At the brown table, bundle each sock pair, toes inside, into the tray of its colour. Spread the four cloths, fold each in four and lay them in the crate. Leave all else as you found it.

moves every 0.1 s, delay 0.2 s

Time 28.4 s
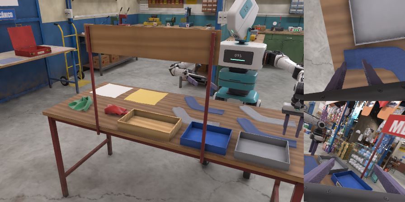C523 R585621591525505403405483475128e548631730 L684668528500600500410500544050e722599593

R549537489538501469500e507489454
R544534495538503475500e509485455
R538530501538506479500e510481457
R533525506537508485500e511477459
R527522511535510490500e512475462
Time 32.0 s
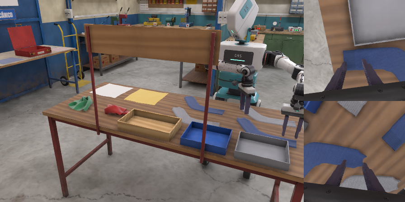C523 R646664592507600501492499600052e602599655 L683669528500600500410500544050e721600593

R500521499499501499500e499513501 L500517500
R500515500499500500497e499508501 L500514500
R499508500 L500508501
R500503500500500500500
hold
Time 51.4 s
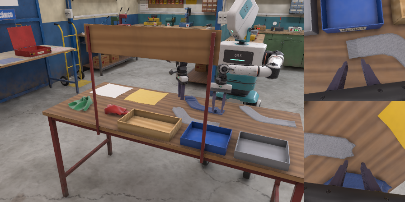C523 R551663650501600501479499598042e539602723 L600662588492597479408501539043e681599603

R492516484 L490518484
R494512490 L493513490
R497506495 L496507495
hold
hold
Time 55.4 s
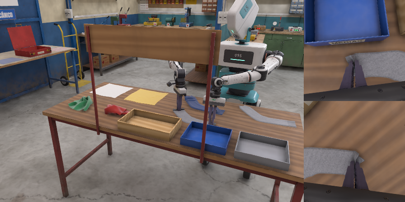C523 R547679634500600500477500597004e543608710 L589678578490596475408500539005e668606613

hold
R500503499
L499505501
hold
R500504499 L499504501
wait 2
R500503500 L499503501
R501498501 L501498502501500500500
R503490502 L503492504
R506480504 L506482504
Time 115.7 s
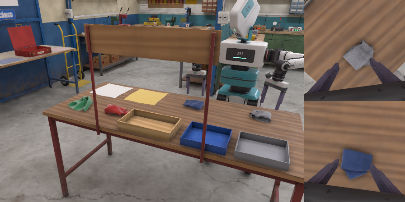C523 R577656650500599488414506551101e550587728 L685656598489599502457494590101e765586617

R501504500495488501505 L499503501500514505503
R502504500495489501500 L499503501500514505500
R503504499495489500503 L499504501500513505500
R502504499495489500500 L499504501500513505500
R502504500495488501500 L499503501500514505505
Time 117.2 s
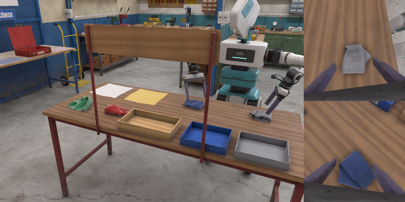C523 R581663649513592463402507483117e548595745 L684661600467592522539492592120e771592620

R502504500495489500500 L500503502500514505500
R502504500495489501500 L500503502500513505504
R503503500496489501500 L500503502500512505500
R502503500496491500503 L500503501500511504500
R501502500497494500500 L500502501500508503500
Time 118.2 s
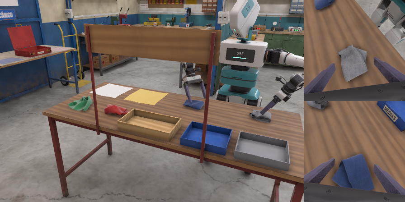C523 R583666649525586456413500451128e548597751 L684664601465586536572500570127e769596619

R500502499 L500502500
R500504499 L499504501
R500507499 L499508501
R500509499 L499510502
R501511498 L498512502
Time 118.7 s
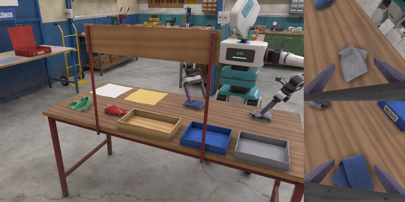C523 R583666649525586456413500451128e548598751 L683665601465586536572500570127e769596619

R501512498 L498513502
R500513498500501501500 L498514502
R500512498 L498514502e497500498
R500511498e500501496 L498513502e497500498
R500509498 L498510501
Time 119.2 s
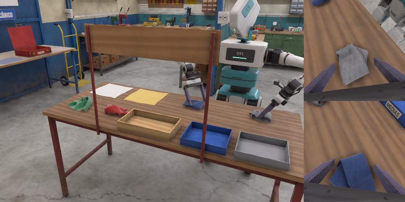C523 R583673648524587456413500451128e548600749 L682672602465586536572500570127e768598618

R500507498 L499508501500501500500
R500505499 L499505501
R500503500 L500503501
R500501500
hold
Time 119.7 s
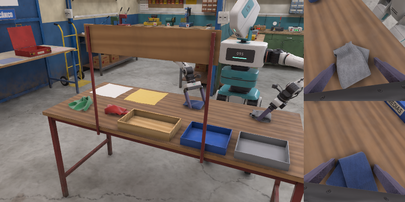C523 R583677647524587456412500452128e548601747 L681677603465586536572500569127e766599617

hold
R500499500500500500488 L500500500500500500489
hold
R500500500
hold
hold
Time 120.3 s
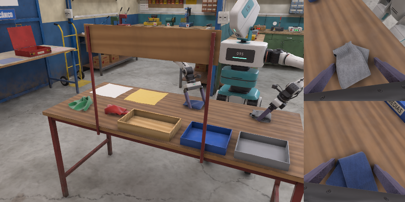C523 R583677647524587456412500452128e548601747 L682677603465586536572500569118e766599617

hold
R500500500500500500490 L500500500500500500488
R500500500500500500490
R500500500500500500497
hold
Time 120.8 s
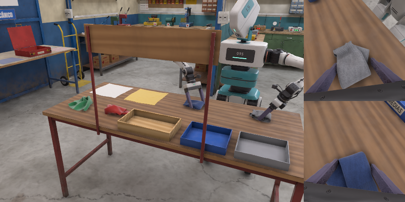C523 R583677647524587456412500452106e548601747 L682677603465586536572500569104e766599617

hold
hold
R500500500500500500490 L500500500500500500488
hold
R500500500500500500497
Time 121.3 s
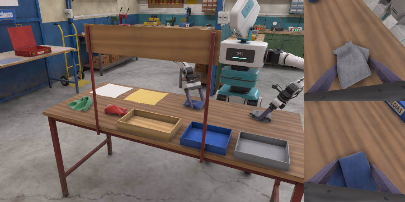C523 R583677647524587456412500452094e548601747 L682677603465586536572500569104e766599617

hold
R500500500500500500490 L500500500500500500490
L500500500500500500490
L500500500500500500497
hold
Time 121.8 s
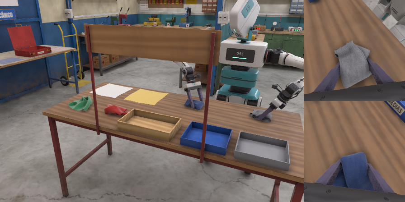C523 R583677647524587456413500452080e548601747 L682677603465586536572500569082e766599617

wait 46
R500500500500500500490 L500500500500500500490
hold
hold
hold
hold
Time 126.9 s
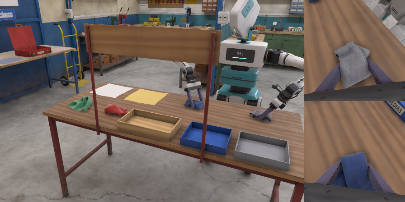C523 R583677647524587456412500452080e548601747 L682677603465586536572500569073e766599617

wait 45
R500500500500500500490 L500500500500500500490
hold
hold
hold
hold
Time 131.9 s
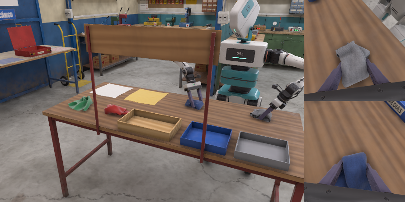C523 R583677647524587456413500452070e548601747 L682677603465586536572500569067e766599617

hold
hold
hold
hold
hold
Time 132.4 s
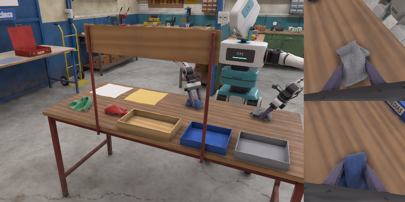C523 R583677647524587456413500452060e548601747 L682677603465586536572500569059e766599617

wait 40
R500500500500500500490 L500500500500500500490
R500500500500500500490 L500500500500500500490
R500500500500500500490 L500500500500500500490
hold
hold
hold
hold
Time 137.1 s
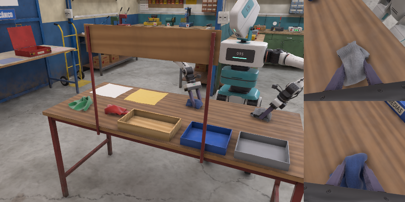C523 R583677647524587456413500452051e548601747 L682677603465586536572500569050e766599617

hold
L500500500500500500503
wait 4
L500500500500500500497
hold
L500500500500500500509
hold
hold
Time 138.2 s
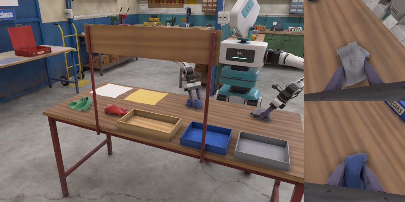C523 R583677647524587456413500452051e548601747 L682677603465586536572500569053e766599617

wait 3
R500500500500500500492 L500500500500500500490
L500500500500500500490
L500500500500500500490
hold
L500500500500500500503
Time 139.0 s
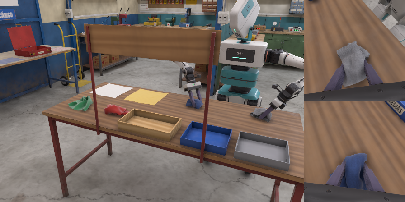C523 R583677647524587456413500452051e548601747 L682677603465586536572500569052e766599617

hold
R500500500500500500493 L500500500500500500490
L500500500500500500490
L500500500500500500490
hold
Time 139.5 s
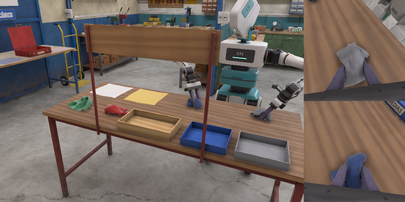C523 R583677647524587456413500452036e548601747 L682677603465586536572500569046e766599617

hold
hold
R500500500500500500497 L500501500500500500497
hold
hold
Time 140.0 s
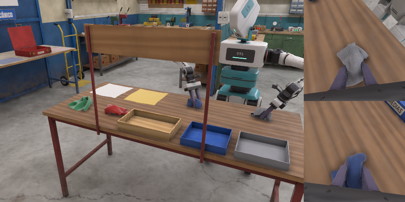C523 R583677647524587456413500452036e548601747 L682677603465586536572500569034e766599617

L500500500
hold
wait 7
R500499500 L500499500
R500497500 L500497500
R500494499 L500494500
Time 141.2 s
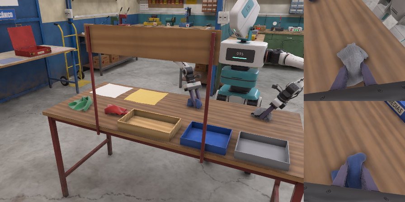C523 R583677647524587456413500452034e548601747 L682677604465586536572500569034e766599617

R500492500 L500492500
R500490500 L499490500
R500489500 L499488500500499499500
R500489500 L500488499
R500489500 L500489500
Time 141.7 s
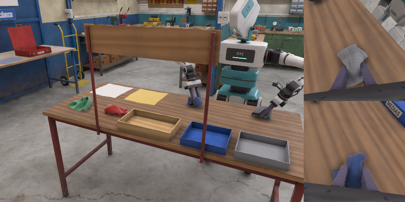C523 R583673647524587456413500452034e548600748 L681673604465586536572500569034e767598618

R500490500 L500490500
R500491500 L500491500
R500493500 L500494500
R500496500 L500496500
R500498500
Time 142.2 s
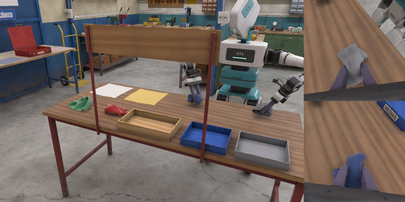C523 R583668647524587456412500452034e548598748 L681668603466587536572499570034e768597618

L500499500
hold
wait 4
B501500501
B503500502
B504500504
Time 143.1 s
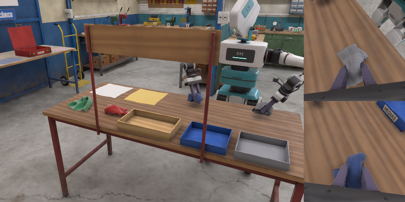C523 R583667647524587456413500452034e548598749 L681667603466587536572499570034e768596618

B505500505
B507500506
B508500507
B509500507
B509500508
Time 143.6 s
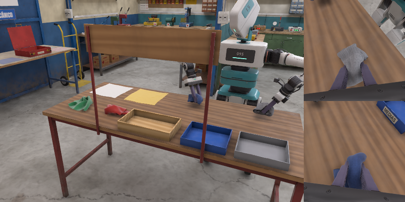C523 R583667643525587456413500450034e546598744 L682667601465587535571499571034e768596617

B509500509
B510500509
B510500508
B510500508
B509500508
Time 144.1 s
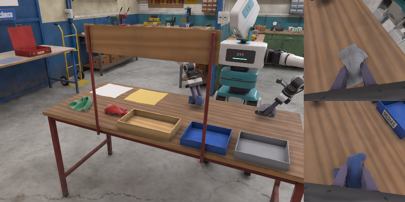C523 R583667636526587457415500447034e543598735 L684667597464587534568499573034e769596615

B508500508
B507500507
B507500506
B506500505
B504500503
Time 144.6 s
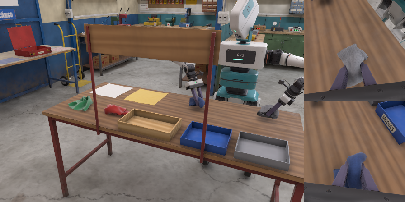C523 R584667628527587458417500445034e540598727 L685667593463587533566499575034e770596614

B502500502
hold
B502500502
B505500504
B507500506
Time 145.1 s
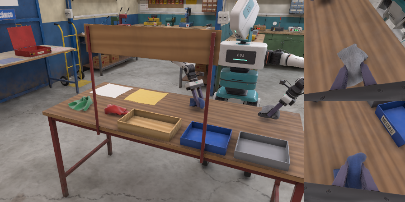C523 R584667626528587459417500444034e539598724 L686667591463587533565499576034e770596613

B508500507
B507500506
B505500504
hold
hold
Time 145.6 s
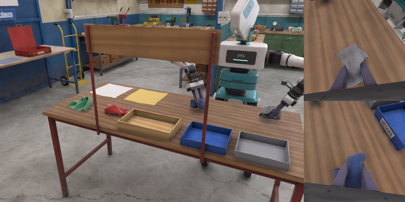C523 R584667621529587459418500442034e538598718 L687667588462587532564499577034e771596612

hold
R499498498500501500500 L498498497500498500500
R498496496499502500500 L496496494500496501500
R497493494499504500500 L494494490500493501500
R496491492499505499500 L492492487500491501500
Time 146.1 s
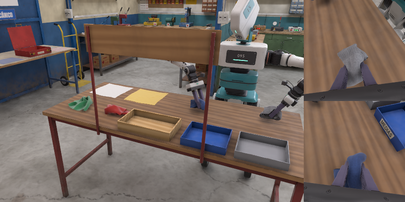C523 R584667620529587459418500443034e538598717 L687667587461587532563499578034e771596612

R496490489499506499500 L490490485500490501500
R495489487498507499500 L489489483500488501500
R494488486498507499500 L488489481500487502500
R494488486498507499500 L489489481500488502500
R495489486498507500500 L489489482500488502500
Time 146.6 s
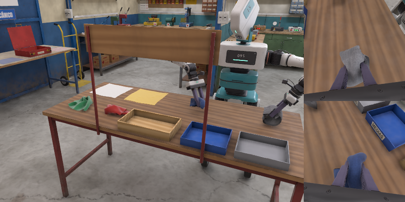C523 R582662615525585454413499451034e538597715 L682662580455586524548500588033e770596611

R496490486498507500500 L488490482500487502500
R495490485498507499500 L489491482500487501500e495495497
R495490484498507499500 L489491481500488501500e495495497
R495491484498506499500 L488492482500488502500e495495497
R495492484498507499500 L489493482500487502500
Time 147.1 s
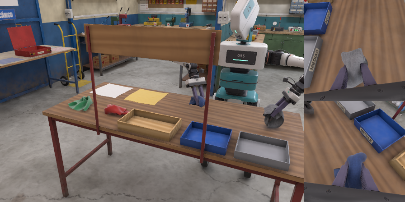C523 R579656607520583448407499463034e538595712 L675656570448584513525501597033e768594610

R495492484498507500500 L489492482500487502500
R495493484498507500500 L489493482500487501500
R495494483498507499500 L489495481500488501500
R495495483498507499500 L490496482500488502500
R495496482498507499500e504496488 L490497482500487502500
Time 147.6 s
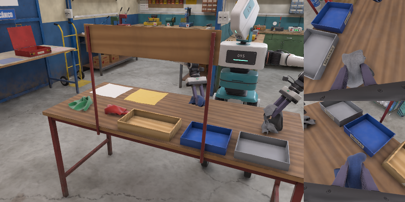C523 R576651598514581443403499476034e539595706 L669652560444583500501501600033e764592608

R495497482498507500500 L490497482500487502500
R495498482498506500500 L489498482500488502500
R495499482498506500500 L489499482499488501500
R496499480497506500500 L489500481498487501500e491494496
R498499478497506500500 L489499482498487502500e491493496
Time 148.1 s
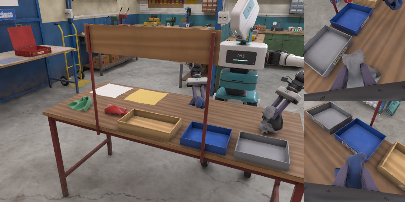C523 R573649588507579439401500488034e541594699 L663650550443581487477500597033e760592605

R498499476497506500500 L489499482499488502500
R498499475497506500500 L488500482499488502500
R498499475497505500500 L488500482498487501500
R499499474498505501500 L489499482498487501500
R500499473498506501500 L489499483498488502500
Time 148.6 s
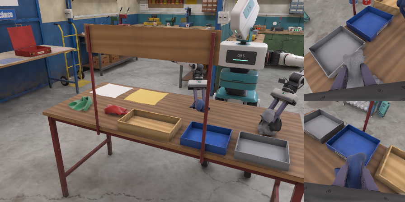C523 R571649575500576435400500500034e545595689 L656650540445579472455500589033e754589602

R501499472497506500500 L489500483498488502500
R500499473497506500500 L489500483499487502500
R500499473497505500500e516499479 L489500483499487501500e479494495
R501499473497505501500 L490500483498487501500e480495496
R500499474497506501500 L490499483498488502500e479496496
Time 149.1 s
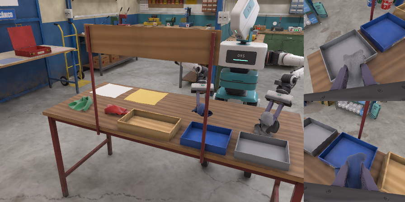C523 R571649560493573432401500510034e553596677 L650650530452576457435501576033e745588600

R500499476497506500500 L491500483499488502500
R499499477497505500500 L491500482498487502500
R498499478497505501500 L492501483498487501500
R498499480497506501500 L493501483499488501500
R498502482497505500500 L493503483499490501500
